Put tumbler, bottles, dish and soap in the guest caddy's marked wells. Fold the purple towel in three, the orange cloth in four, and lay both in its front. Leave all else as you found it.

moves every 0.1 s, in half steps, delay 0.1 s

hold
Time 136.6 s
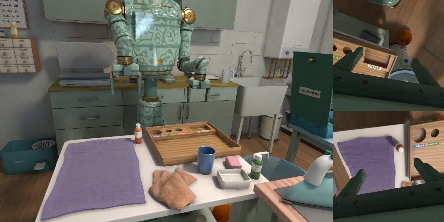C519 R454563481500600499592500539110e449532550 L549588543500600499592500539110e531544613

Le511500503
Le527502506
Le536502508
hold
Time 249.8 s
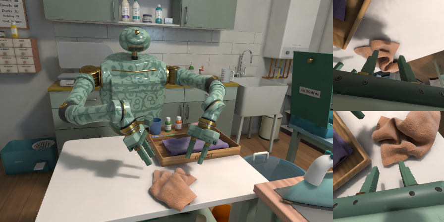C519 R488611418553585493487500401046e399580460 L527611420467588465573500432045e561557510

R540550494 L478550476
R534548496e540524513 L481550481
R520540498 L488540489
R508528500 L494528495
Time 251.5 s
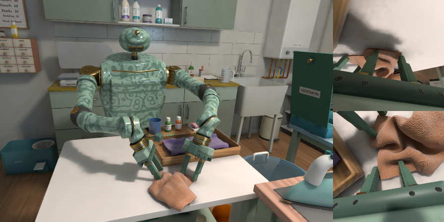C519 R497624417553584493488500401045e409586463 L522624415467588465574500432045e552566505

R498506501500500500490 L500504500500500500490
R498504501
R498504501503500501490 L500502500500500500490
L500504500500500500490
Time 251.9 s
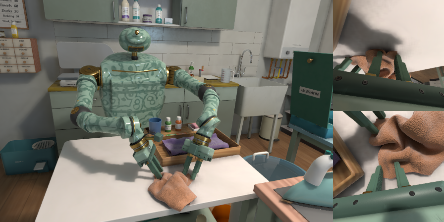C519 R497624417553584493488499401028e409586463 L522624415467587464574500432028e552566505

R500504500501500502491 L500504500501500497491
R500504500500500500491 L500504500501500497491
R501504502500500500495 L500504500500500500495
R499504503501500502495 L500504500500500500495
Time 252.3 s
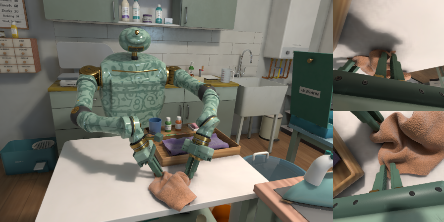C519 R497624417553584493488500401010e409586463 L522624415468588465574500432009e552566505

R499506503
hold
hold
hold
L500506500500500500490
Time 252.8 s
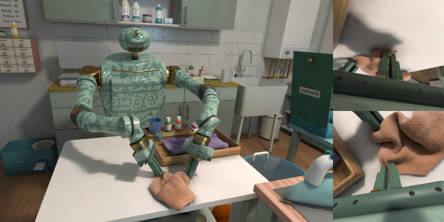C519 R497624417553585493488499401008e409586463 L522624415468588464574500432004e552566505

hold
hold
R496494501 L500492500502498499500
R494478500 L500476500
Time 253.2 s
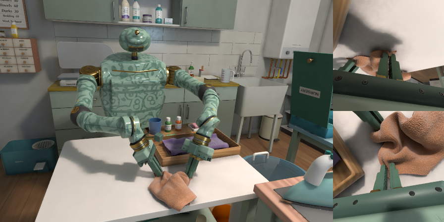C519 R496624417553585493488499401008e409586463 L522624415467587464574500432004e552566505

R489456499 L501452502502496499500e506466498
R482436502501498502500 L497434505504494501500e504456499
R470424503499496503490 L490424507506492500500e501450497
R457420503499494504500 L478422511511488501500
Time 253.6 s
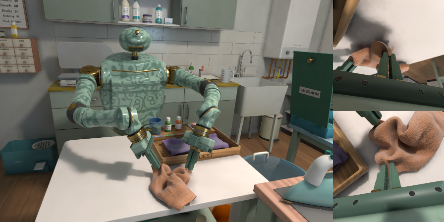C519 R493614417552585494489500401006e407582461 L522614415469588465576501435004e553560505

R444418503500492506500 L467418515515482500500
R434414504498490507500 L455414518517476501500
R430414505498488507500 L452414521516476499500
R430416505500488508500 L452414521516476499500
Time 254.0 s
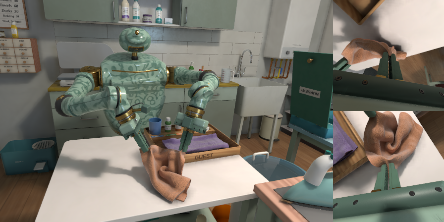C519 R483599417549587495494498400005e398572457 L516598418473591470583507445004e551548504

R430416505500488508500 L452416521516474499500e460434494
R427416508499488509500 L448416523516474499500e453432496
R425420513499486509500 L444420530516472499500
R422426518500486508500 L440426536516470497500
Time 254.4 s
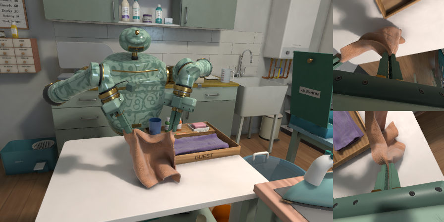C519 R466579419544590498503497400005e388560456 L504579423479595477593512465004e543534503

R422438525500486508500e452460509 L438440543518468497500e456460499
R420448532500486508500 L433450548518468497500e456470495
R421458535500486508500 L433460553517468495500e459476496
R423466541500486508500 L432468557517466493500e460478500
